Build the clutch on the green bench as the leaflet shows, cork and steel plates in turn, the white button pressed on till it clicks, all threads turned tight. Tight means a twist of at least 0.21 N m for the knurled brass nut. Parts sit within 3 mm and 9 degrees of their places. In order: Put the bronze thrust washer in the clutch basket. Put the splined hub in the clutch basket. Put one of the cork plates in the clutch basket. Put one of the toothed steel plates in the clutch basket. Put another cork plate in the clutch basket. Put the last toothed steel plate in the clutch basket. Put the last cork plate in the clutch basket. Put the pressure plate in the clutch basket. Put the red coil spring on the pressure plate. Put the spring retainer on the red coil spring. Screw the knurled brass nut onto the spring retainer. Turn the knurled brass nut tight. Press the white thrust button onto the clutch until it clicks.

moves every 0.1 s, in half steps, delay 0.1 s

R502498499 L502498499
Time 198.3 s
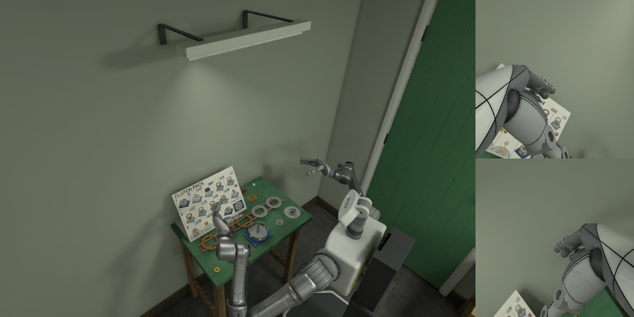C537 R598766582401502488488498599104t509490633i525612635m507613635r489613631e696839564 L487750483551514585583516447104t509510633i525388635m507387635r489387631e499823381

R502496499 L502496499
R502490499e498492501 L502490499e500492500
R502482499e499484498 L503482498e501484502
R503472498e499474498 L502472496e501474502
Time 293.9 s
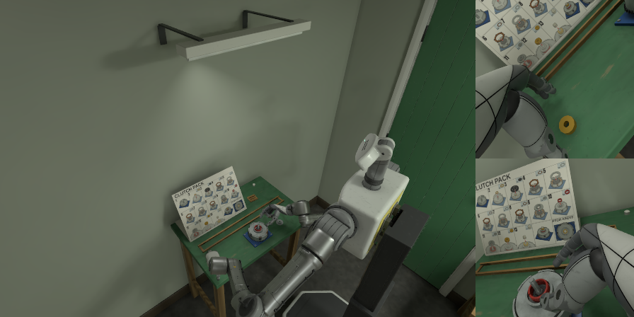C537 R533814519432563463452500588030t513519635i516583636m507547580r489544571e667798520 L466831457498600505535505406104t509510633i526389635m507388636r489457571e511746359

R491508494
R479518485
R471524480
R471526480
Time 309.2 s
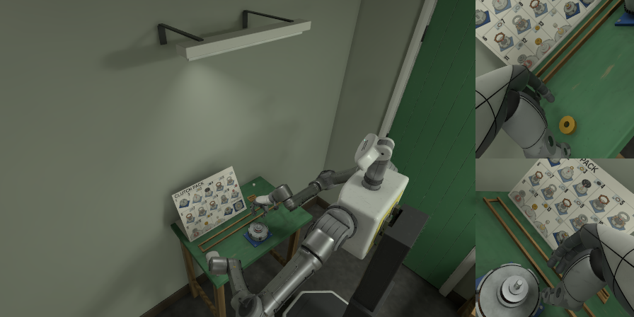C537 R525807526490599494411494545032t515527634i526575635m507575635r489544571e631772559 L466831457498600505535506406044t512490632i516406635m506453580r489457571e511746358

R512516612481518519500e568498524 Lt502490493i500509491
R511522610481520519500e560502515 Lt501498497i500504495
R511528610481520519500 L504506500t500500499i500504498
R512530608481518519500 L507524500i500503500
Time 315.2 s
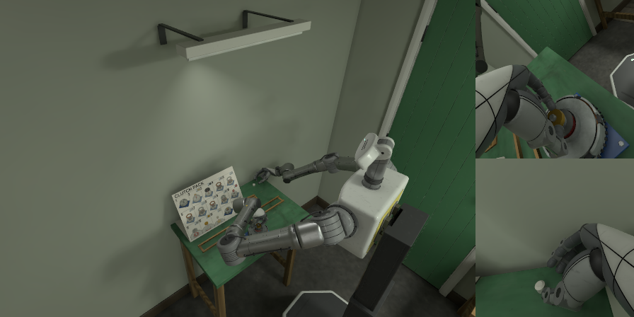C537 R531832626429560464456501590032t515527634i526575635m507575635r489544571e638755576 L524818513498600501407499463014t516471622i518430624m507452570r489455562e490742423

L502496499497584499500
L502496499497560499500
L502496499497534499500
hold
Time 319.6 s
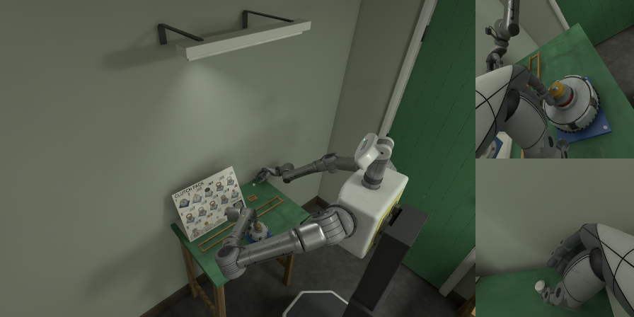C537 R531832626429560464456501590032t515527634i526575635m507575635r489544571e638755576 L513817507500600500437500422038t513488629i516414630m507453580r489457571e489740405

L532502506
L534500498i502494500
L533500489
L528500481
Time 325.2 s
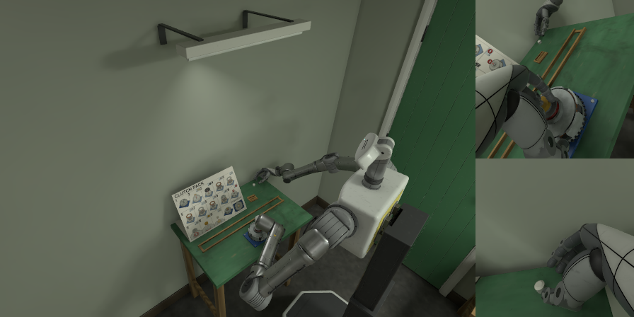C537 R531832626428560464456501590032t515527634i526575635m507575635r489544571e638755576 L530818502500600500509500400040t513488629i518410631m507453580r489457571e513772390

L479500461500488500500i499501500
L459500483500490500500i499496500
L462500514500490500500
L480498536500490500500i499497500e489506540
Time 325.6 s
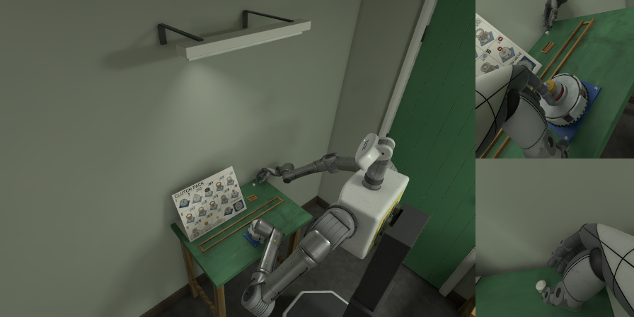C537 R531832625429560464456501590032t515527634i526575635m507575635r489544571e637755576 L525818495500600501516501401039t513488629i517414630m507453580r489457571e515771383

L493498539e492510545
L504498533e495510538
L511500526i501494501
L516498523i501493501
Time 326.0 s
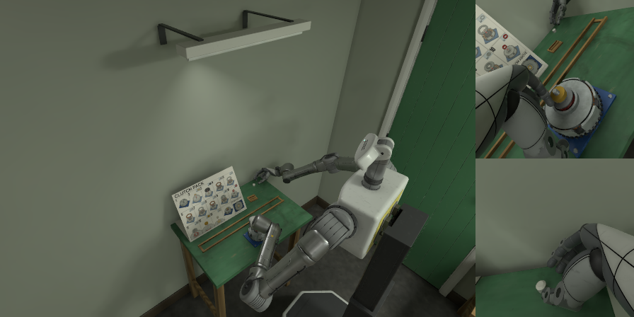C537 R530832625429560464456501590032t515527634i526575635m507575635r489544571e638755576 L522818502500600500521500402038t513488629i515415630m507453580r489457571e514772390

L524498520i502494500
L530498515
L529498506i503502500
L526498496i503505500
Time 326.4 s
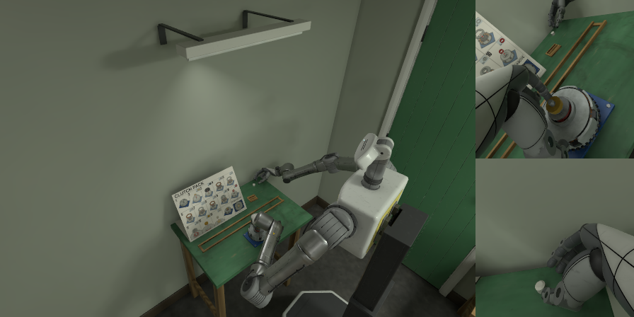C537 R530832626429560464456501590032t515527634i526575635m507575635r489544571e638755576 L524818506500600501521500402043t513488629i515404630m507453580r489457571e515774394

L523500488i502507500
L520500483500500500500i501508500
L519500477500496500500i500510500
L516500472500492500500i499511500
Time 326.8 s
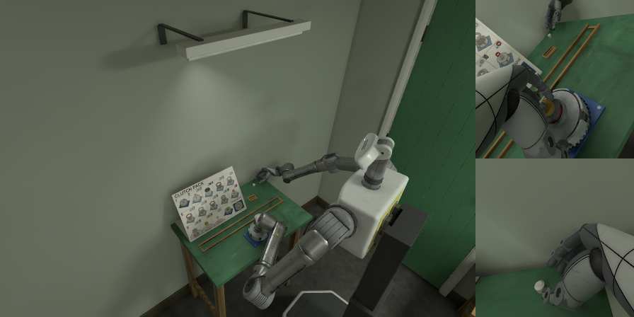C537 R531832626429560464456501590032t515527634i526575635m507575635r489544571e638755576 L529818505500600501521501402044t513488629i518404631m507453580r489457571e517776394

L515500460498490501500i499512499
L510500452498490501500i499509499
L487502459500490500500i499502500
L460500477500490500500i499496501
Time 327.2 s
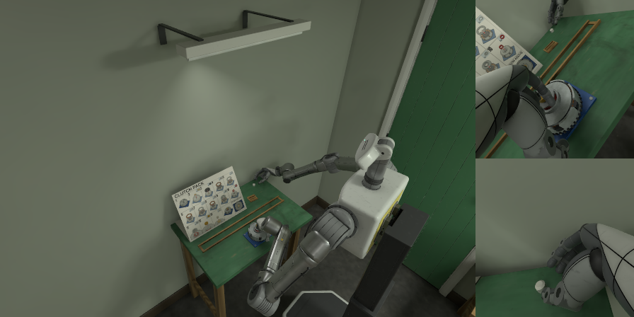C537 R531832625429560464456501590032t515527634i526575635m507575635r489544571e638755576 L532818497500600500527500404037t513488629i518416630m507453580r489457571e521778387

L459500506500490500500
L475500532500490500500i499496500
L488498538
L496496533
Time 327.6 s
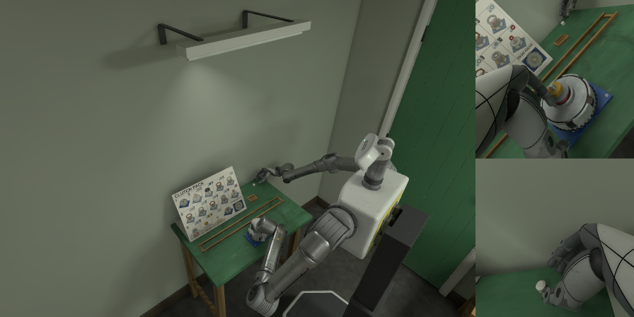C537 R530832625429560464456501590032t515527634i526575635m507575635r489544571e638755576 L525819499500600501533500406038t513488629i516415631m507453580r489457571e520777387

L506498529500500500500i501493500
L512498528i501493500
L517498532i502494500
L519496535
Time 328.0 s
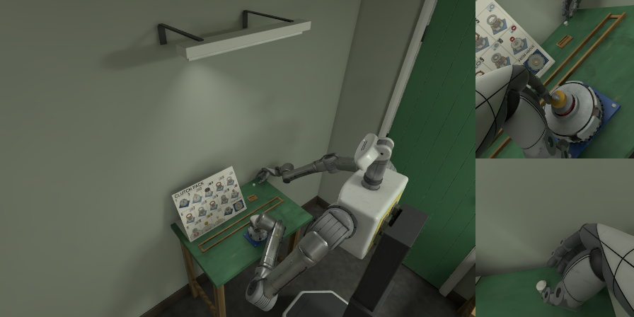C537 R530832625429560464456501590032t515527634i526575635m507575635r489544571e638755576 L523819504500600500535500406041t513488629i514409630m507453580r489457571e520779393

L512498523
L505498509i500503500
hold
hold
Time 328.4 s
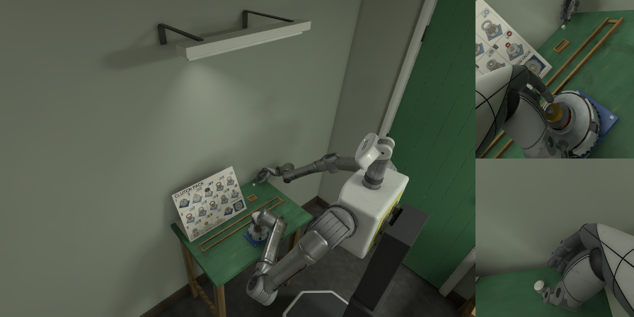C537 R531832626428560464456501590032t515527634i526575635m507575635r489544571e638755576 L526818510500600500534500406041t513488629i517409630m507453580r489457571e520780399

hold
hold
hold
L501500497
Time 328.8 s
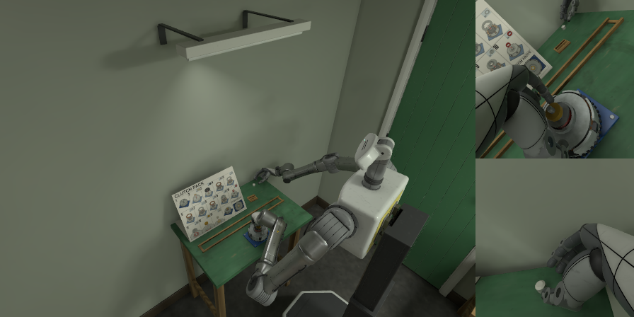C537 R531832626429560464456501590032t515527634i526575635m507575635r489544571e638755576 L526818509500600500534500406040t513488629i516410630m507453580r489457571e520780399

hold
L499498498
hold
hold
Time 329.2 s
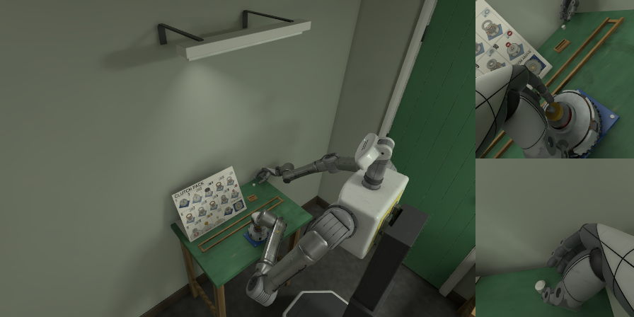C537 R531832626429560464456501590032t515527634i526575635m507575635r489544571e638755576 L525819509500600500534500406040t513488629i516410630m507453580r489457571e520780398

L513498487e500498496
L526496477e506500487
L528498476
L524500481i500505500
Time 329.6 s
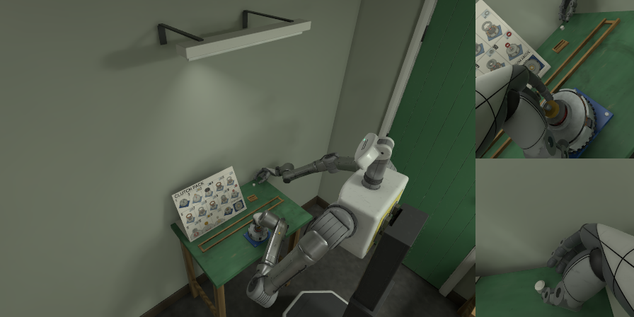C537 R531832626429560464456501590032t515527634i526575635m507575635r489544571e638755576 L528818507500600501534500406043t513488629i516404630m507453580r489457571e521780397

L520500479i500509500
L517500473i500512500
L513500459i500514500
L506500449i499513500
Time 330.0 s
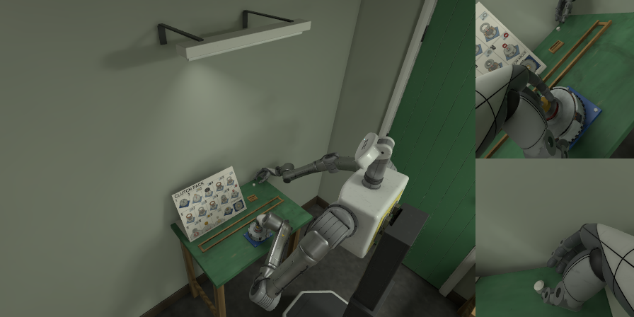C537 R531832626428560464456501590032t515527634i526575635m507575635r489544571e638755576 L532818504500600500534500406042t513488629i518407630m507453580r489457571e523781394

L481500453i499507500
L457500472i499497500
L455500504i500494500
L469500530
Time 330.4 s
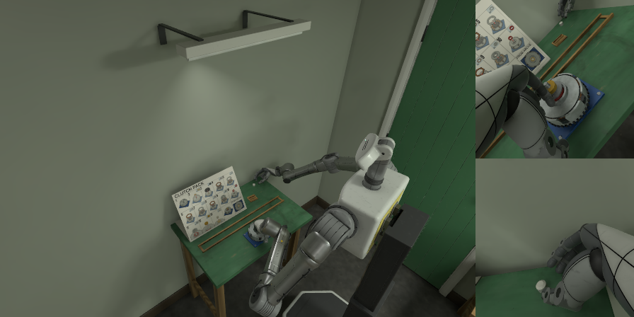C537 R531832625429560464456501590032t515527634i526575635m507575635r489544571e637755576 L528818496500600501534501406037t513488629i516416630m507453580r489457571e523778385

L483498538
L494498532i500496500
L505498527i500494501
L513498525i501493501
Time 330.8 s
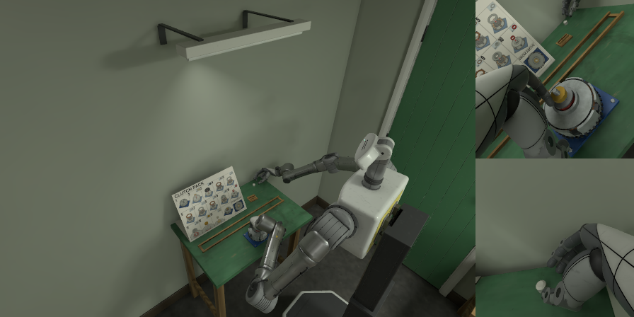C537 R530832625429560464456501590032t515527634i526575635m507575635r489544571e637755576 L523819502500600500535500406038t513488629i515414630m507453580r489457571e520777391

L520498521e499506529
L525498518e500506523
L527498509i503502500e503506517
L528498499i503504500
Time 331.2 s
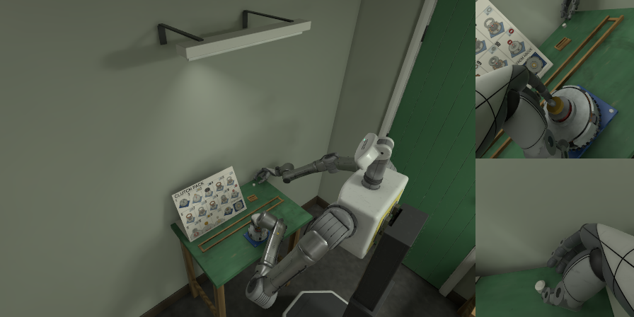C537 R531832626429560464456501590032t515527634i526575635m507575635r489544571e638755576 L526819507500600500535500406043t513488629i516405631m507453580r489457571e520779396

L524498490i502506500
L521500485i501507500
L518500480i500509499
L517500473i499511499
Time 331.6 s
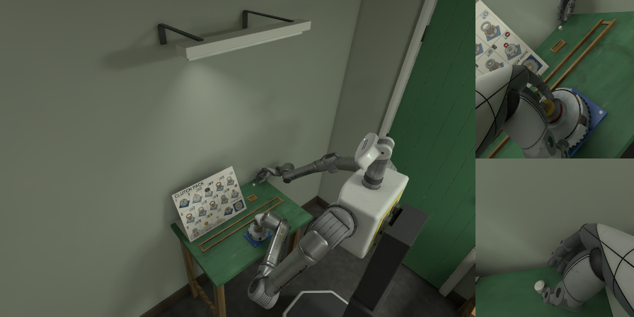C537 R531832626429560464456501590032t515527634i526575635m507575635r489544571e638755576 L530818506500600501534500406044t513488629i518403631m507453580r489457571e522780396

L517500459i499513499
L510500447i499514499
L482500452i498508499
L457500472i499498501
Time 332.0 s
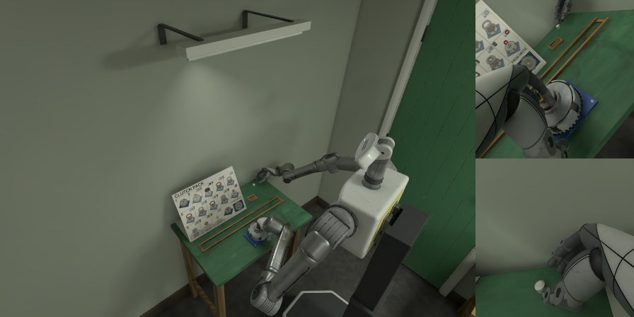C537 R531832626428560464456501590032t515527634i526575635m507575635r489544571e638755576 L532818498500600501534500406037t513488629i517416630m507453580r489457571e524780389

L455500504i499494501
L469500530
L483498538
L494496532i500495500
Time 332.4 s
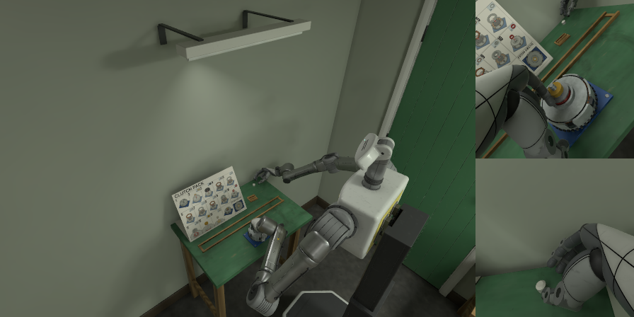C537 R530832625429560464456501590032t515527634i526575635m507575635r489544571e637755576 L524819500500600500534500406038t513488629i516415630m507453580r489457571e520777388

L505498527501500502500i500492501
L511498529i500489501
L515498536i501486501
L518494545i501483501
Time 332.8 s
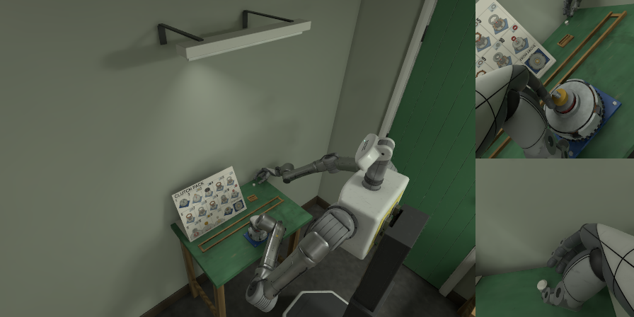C537 R530832625429560464456501590032t515527634i526575635m507575635r489544571e637755576 L523819503499600500536501407035t513488629i516421630m507453580r489457571e520778393

L517470548503504501500i502485500e484496550
L505446535504502502500i501498500
L498454515i500505500
Li499507500
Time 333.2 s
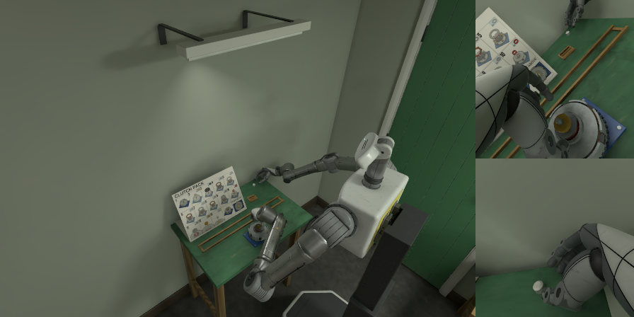C537 R531832626428560464456502590032t515527634i526575635m507575635r489544571e638755576 L525813512499600502535502406044t513488629i517403630m507453580r489457571e517778401

hold
hold
hold
Lt500502501i501497502m500500504
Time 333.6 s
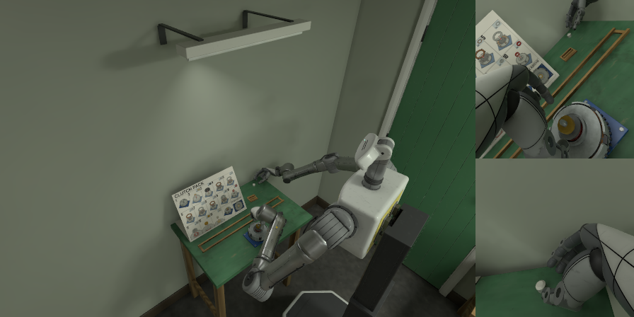C537 R531832625429560464456501590032t515527634i526575635m507575635r489544571e638755576 L524811513499600503534503406040t513488629i516410630m507453580r489457571e517777402

Lt498507504i503493505m499498522
L501498497t497515505i505483505m498477545
Lt497518502i508482502m500443547
Lt498513500m501441529
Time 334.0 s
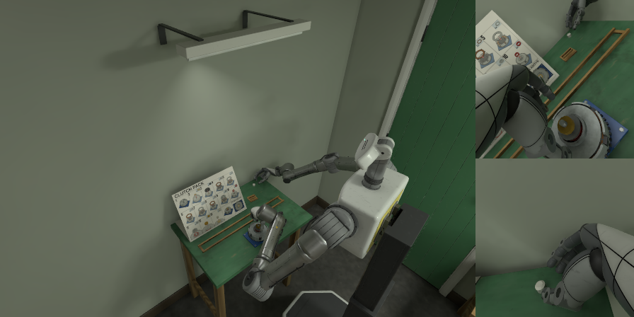C537 R531832626429560464456501590032t515527634i526575635m507575635r489544571e638755576 L524811513499600502534503406056t511497634i519399636m506449607r489457571e517777402

Li504496499m502465508
Lm501484500
Lt500501500
Lt500497501i500499500m500502500
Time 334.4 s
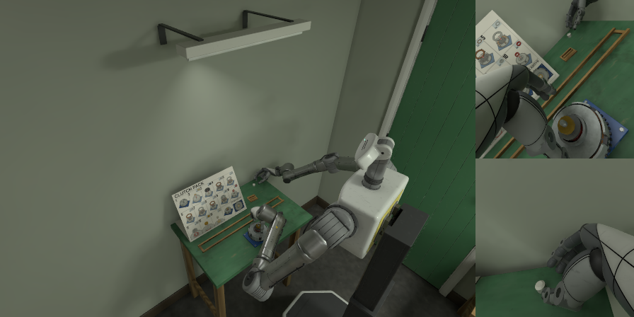C537 R531832626429560464456501590032t515527634i526575635m507575635r489544571e638755576 L524811513499600503534503406104t509510633i525390636m507389636r489457571e517777402

L501504497t501493501i500502500m500508500
L501510497t502490501i500506500m500511500
L501512497t502490500i500509500m500510500
L501512497t501492499i500510499m500510499
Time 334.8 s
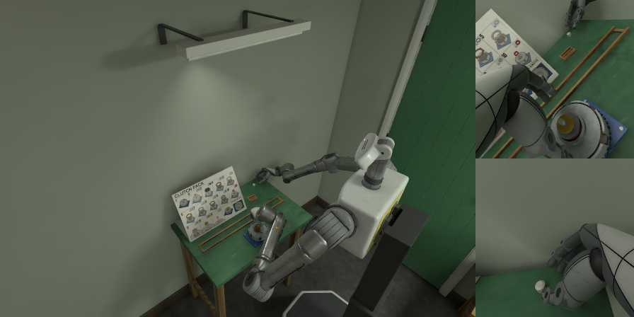C537 R531832626429560464456501590032t515527634i526575635m507575635r489544571e638755576 L524812513499600502534503406088t510501634i525395636m507398636r489457571e517778402

L501512497t501492500i500510500m500511500
L502512499t501491500i500510500m500511500
L502512499t502490500i500510500m500511500
L502512499t502490500i500510500m500510500
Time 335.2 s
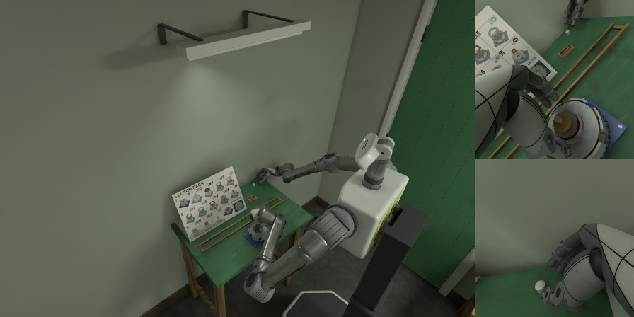C537 R531832626429560464456501590032t515527634i526575635m507575635r489544571e638755576 L524815513499600502534503406063t512490634i525409636m507412636r489457571e518778401

L501510497t502491500i500510500m500505500
L501510497t500497500i500505500m500505500
Lt500497500i500505500m500505500
L502502499t501497500i500505500m500505500
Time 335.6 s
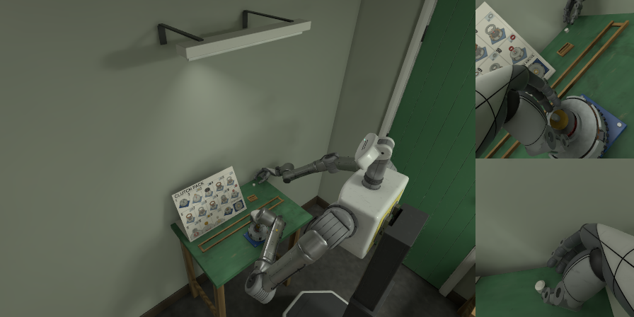C537 R531832626429560464456501590032t515527634i526575635m507575635r489544571e638755576 L524818512499600502534503406045t513481634i525419636m507421635r489457571e519779401

Lt501496500i500505500m500505500
Lt501496500i500506500m500505500
Lt501496500i500506500m500505500
Lt501496500i500506500m500505500
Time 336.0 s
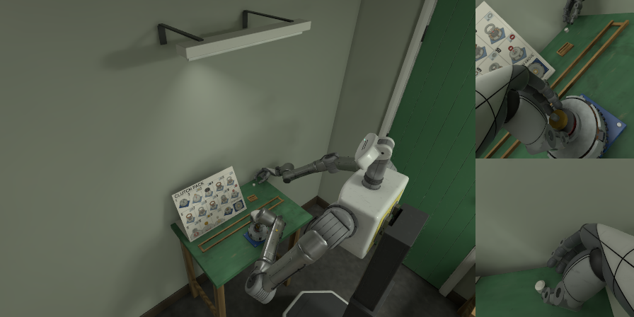C537 R531832626429560464456501590032t515527634i526575635m507575635r489544571e638755576 L524818513499600502534503406033t514476634i525426636m507428635r489457571e519779401

Lt501496500i500506500m500505500
Lt501496500i500506500m500505500
Lt501496500i500501499m500500499
Lt500499500
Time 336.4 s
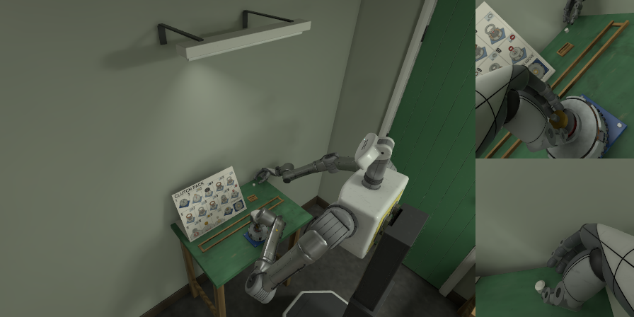C537 R531832626429560464456501590032t515527634i526575635m507575635r489544571e638755576 L524818513499600503534503406025t515472634i526431636m507432636r489457571e519779401

Lt501489498i499508498m500507498r500500499
Lt502478493i498515496m500514495r500500497
Lt503470489i497519494m499517493
Lt503471489r500500497
Lt503471489r500500497
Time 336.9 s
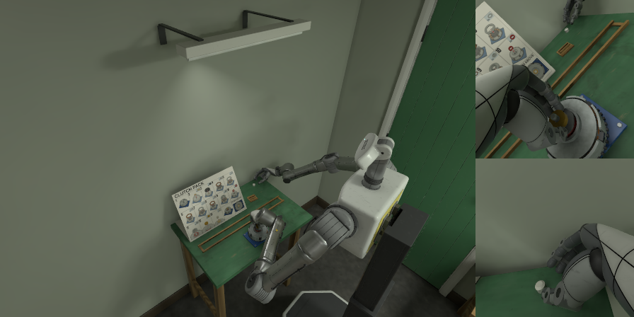C537 R531832626429560464456501590032t515527634i526575635m507575635r489544571e638755576 L524818513499600503534503406021t515470634i526432636m507433635r489457568e519779401

Lt503471489r500500497
Lt502472489r500499497
L501498497501502502500t502472489r500499497
L501498497501516502500t502472490r500499497
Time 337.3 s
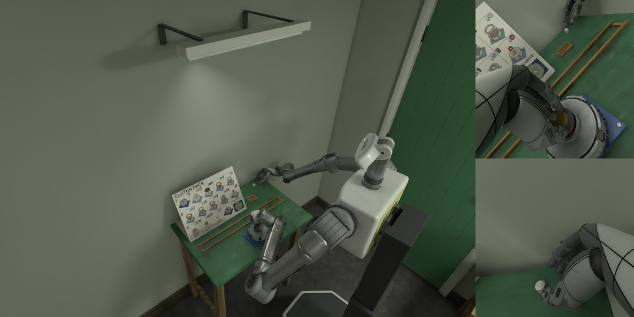C537 R531832626429560464456501590032t515527634i526575635m507575635r489544571e638755576 L524818513499600503534503406021t515469634i526432636m506433635r489456565e519779401

L501498497500536500500t502472490r500499497
L501498497499558498500t502472490
L501498497500572500500t502472490r500499499
L500498496500568500500t502472490r500499499
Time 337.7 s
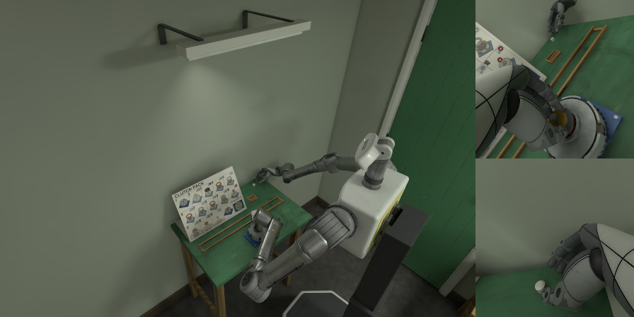C537 R531832626429560464456501590032t515527634i526575635m507575635r489544571e638755576 L524818513499600503511503401020t515469634i525432636m506433635r489455561e512772399

L500496496499556498500t502472490
L501496497499548498500t502472490i498518494
L501498497499546498500t501472490
L501498497501546497500t501472490
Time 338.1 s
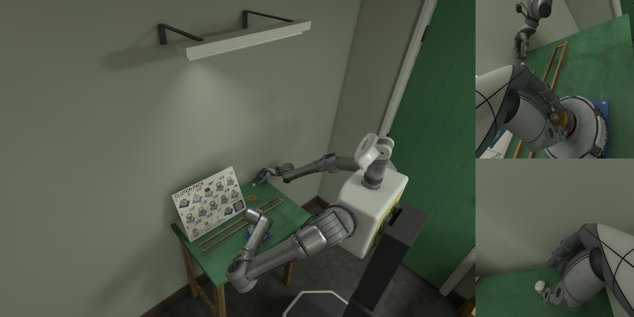C537 R531832626429560464456501590032t515527634i526575635m507575635r489544571e638755576 L524818513500600503470502405020t515469634i525432636m505434635r489454560e499757402

L501498497499548498500t501472490
L501496497500548500500t501472490
L502496496500548500500t501472490
L502498496499548498500t501472490m501513494
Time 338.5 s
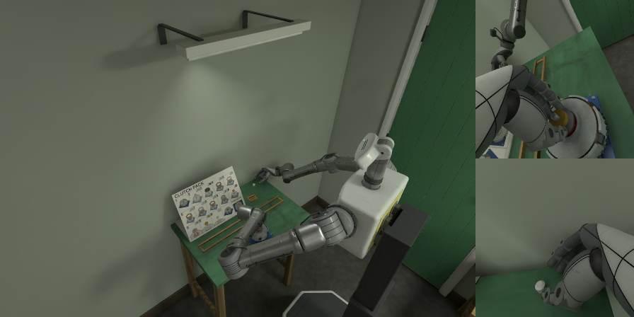C537 R531832626429560464456501590032t515527634i526575635m507575635r489544571e638755576 L524818513501600503441503419020t515469634i527431636m505434635r489454560e491745409

L505498492497548499500t501473490i496520493
L506498491497546499500t501473489m500510495
L506498491497546499500t501473490i497521492
L505498490500548500500t500473490m500509496
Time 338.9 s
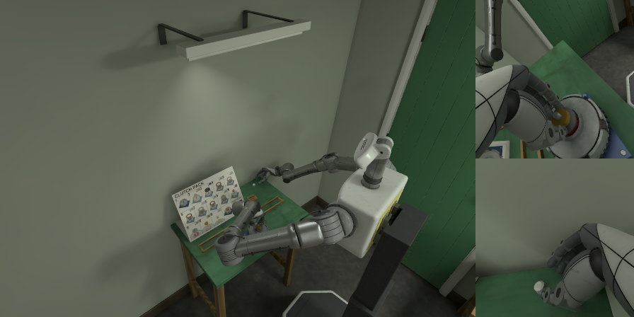C537 R531832626429560464456502590032t515527634i526575635m507575635r489544571e638755576 L523818514501600502420503440019t516468633i526430636m506437634r489454560e488739418

L505498490500550500500t500473490i497522492
L505498490497548499500t500473490
L505498490496548500500t500473490
L503498486497548499500t500474490m500506497e507494554
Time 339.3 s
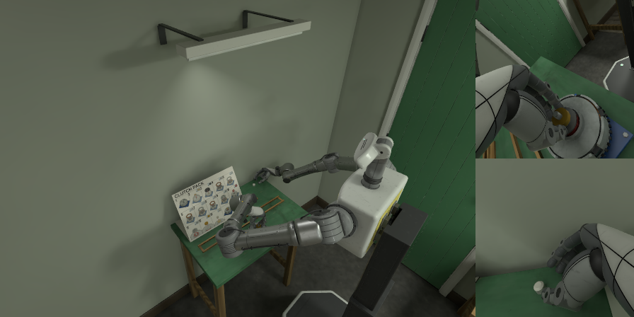C537 R531833626429560464456502590032t515527634i526575635m507575635r489544571e638755576 L524818514502600502404503472017t516468633i525430636m506439634r489454560e489738427

L504498484498548501500t500474490i498523491
L502498485498548501500t500474490m500503498
L502498485497548499500t499474490m501503498
L502498485497540499500t502474490i496520493m501506496
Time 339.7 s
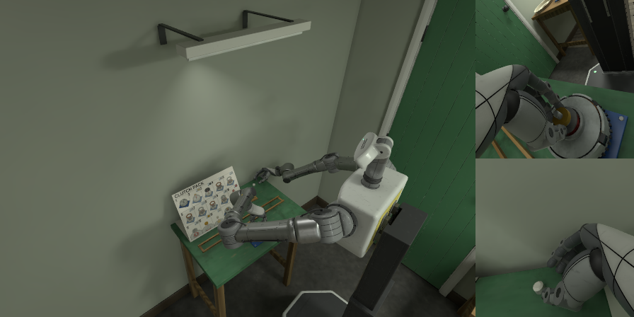C537 R531833626429560464456502590032t515527634i526575635m507575635r489544571e638755576 L524818514502600501400502504016t516467633i527430636m505441633r489454560e490737436

L501498483497530502500t502474490
L500496484497518502500t502474490
L498498482498508501500t502474490m500506496
Lt502474490
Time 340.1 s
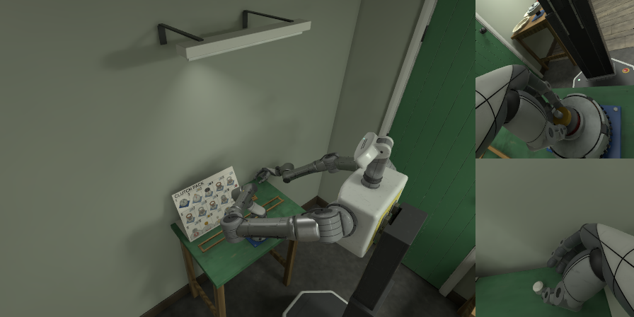C537 R531833627429560464456502590032t515527634i526575635m507575635r489544571e638755576 L524818515502600500403502523015t516467633i526429636m506442633r489454560e492737443

Lt502474490
Lt502480493i498515495m500504497
Lt500493498i500505499m500501499
L498496482t500501500i500499500m501500500
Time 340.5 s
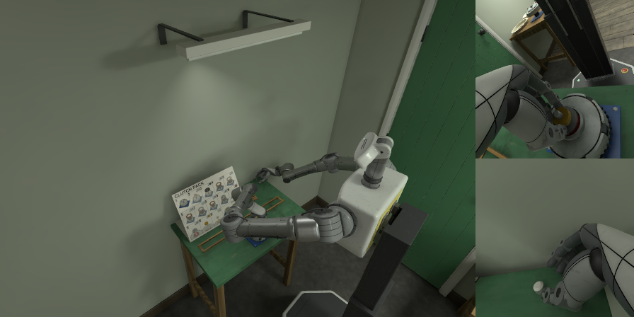C537 R531833626429560464456502590032t515527634i526575635m507575635r489544571e638755576 L524818515502600500403502525015t516467633i526429636m505442632r489454560e492737443

Lm501499500
hold
Lt500499500i500499500m500502499
Lt500500499i500497500m500502498
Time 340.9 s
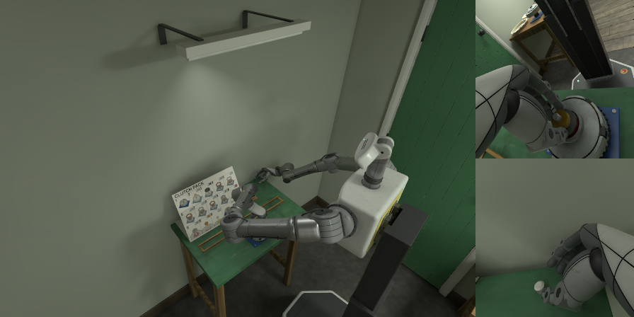C537 R531832626428560464456501590032t515527634i526575635m507575635r489544571e638755576 L525817513502600500403502525023t515471634i526428636m506436635r489454560e492737442

Lt499504500i500494500m500494499r500501503
Lt499507499i500495499m501487499r500502506
L498500492t499506500m502486500r500502508
Lt500502501r500501506
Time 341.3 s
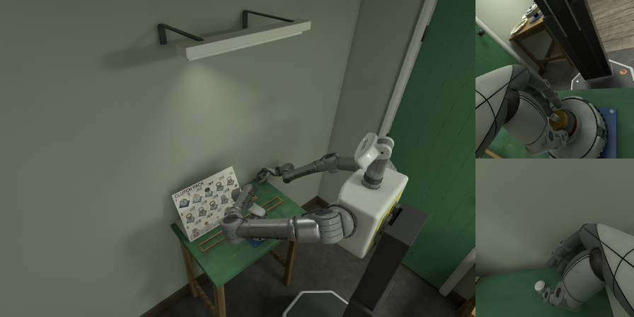C537 R530832626429560464456501590032t515527634i526575635m507575635r489544571e638755576 L524818513502600500403502525036t514477633i526423636m506426634r489456565e492737442

Lt500498501m501498501r500501505
Li500501500m500502501
Lr500500502
L501494497
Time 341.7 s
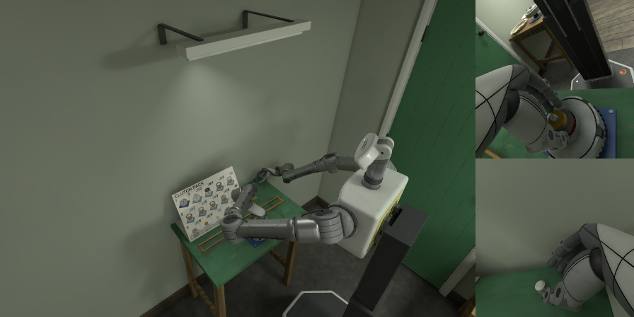C537 R531832626429560464456501590032t515527634i526575635m507575635r489544571e638755576 L524818513502600500403502525037t514476634i526423635m507422635r489457571e492737442

L501484497
L501472497
L502468499
L502472499
